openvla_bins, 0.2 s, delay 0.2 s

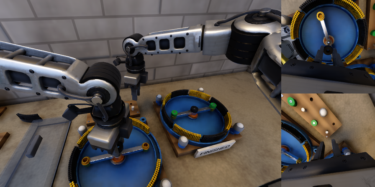R -19 7 515, 0 78 63, 31 -60 74, 24. L -65 147 338, 0 78 62, 27 -60 75, 28. Base. Camera 446, 0 -78 -63

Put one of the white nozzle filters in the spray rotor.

129 128 128 128 128 128 56 128 128 128 128 128 128 54 127 128 127
